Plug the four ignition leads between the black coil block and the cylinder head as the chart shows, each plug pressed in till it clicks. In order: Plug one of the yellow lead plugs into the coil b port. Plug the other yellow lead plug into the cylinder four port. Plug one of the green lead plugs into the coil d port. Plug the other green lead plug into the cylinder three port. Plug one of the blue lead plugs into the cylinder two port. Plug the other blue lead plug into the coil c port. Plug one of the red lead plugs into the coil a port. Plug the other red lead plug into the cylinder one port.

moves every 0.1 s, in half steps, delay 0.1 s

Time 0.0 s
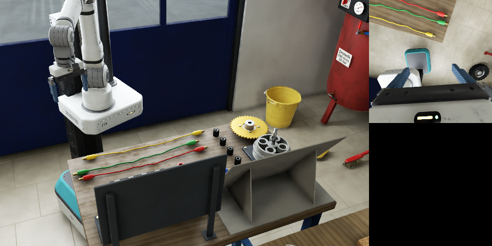C536 R400697563500600501426501433110e401628655

hold
B504500500
B513500500
B523500500
B533500500
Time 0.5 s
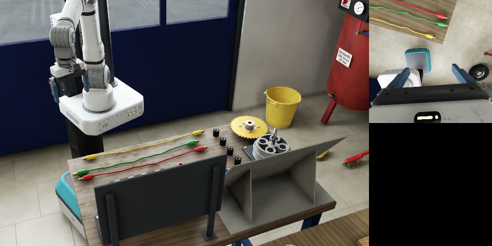C536 R402697560500600501426501433110e403628653

B541500501
B544500501
B544500501
B540500501
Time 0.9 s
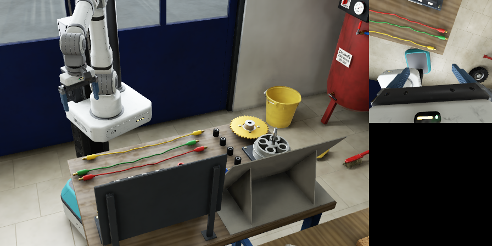C536 R414697547500600501426501433110e414628641

B532500501
B521500501
hold
hold
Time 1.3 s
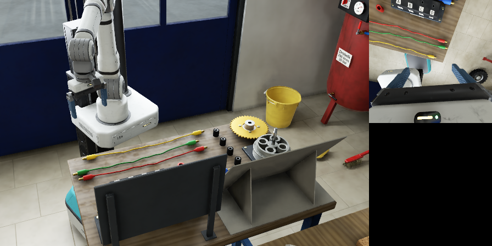C536 R422697539500600501426501433110e423628631

B500500500
R501504498
R500514500e500514500
R499528502e500532500
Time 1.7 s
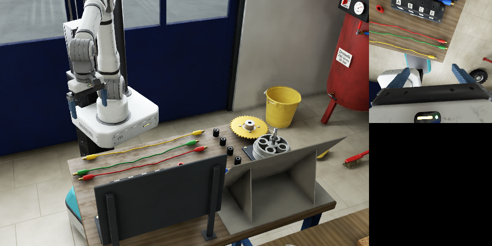C536 R422698538500600501426501433110e423628630

R500542500e500542500
R501550498e501542498
R500550500e501542498
R499548502e500542500
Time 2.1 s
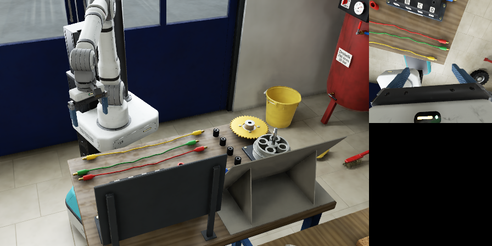C536 R422707538500600501426501433110e423635630

R500544500e500542500
R500540500e500542500
R500538500e500542500
R500540500e500542500
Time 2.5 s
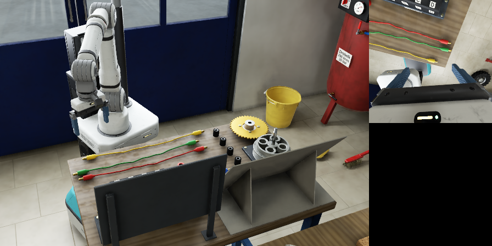C536 R422716539500600501426501433110e423645630

R500542500e500542500
R500540500e500542500
R500540500e500542500
R500534500e499542502
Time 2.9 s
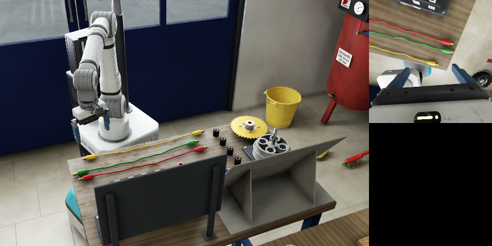C536 R422726539500600501426501433110e423654630

R500522500e499534502
hold
R500500500
hold
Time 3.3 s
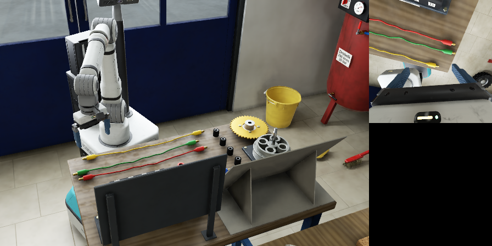C536 R422729539500600501426501433110e423660630

hold
hold
R499504502503492503460
R499508504505484508460
R500512506508476512460
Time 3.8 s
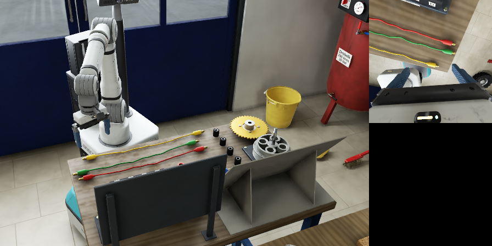C536 R422730539499600502427501431110e423660630

R498514510512472513500
R496516509511468515460
R496516509511468517460
R498516512511468517460
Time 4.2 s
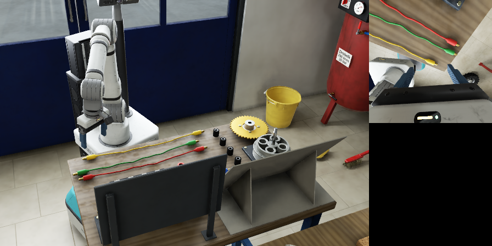C536 R422732540490599507440500420087e423660627

R498516510509468516460
R496516509508468518467
R496516509507468520500
R499516508505468519500
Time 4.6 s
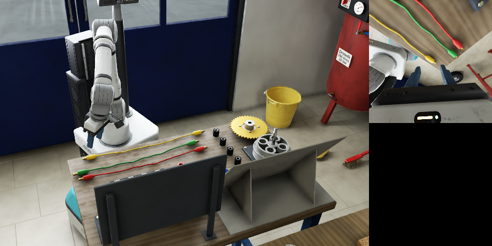C536 R421736543474596510464500407046e424660627

R499516508504468519500
R496516509502468518500
R496516509502468518500
R499516508501468520500
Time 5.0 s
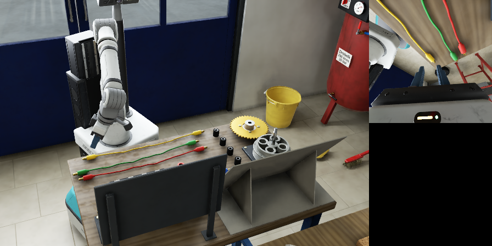C536 R420740545459591505487500401031e424660628

R499516508501468520500
R497516507499468519500
R497516507497468518500
R500516506495468518500
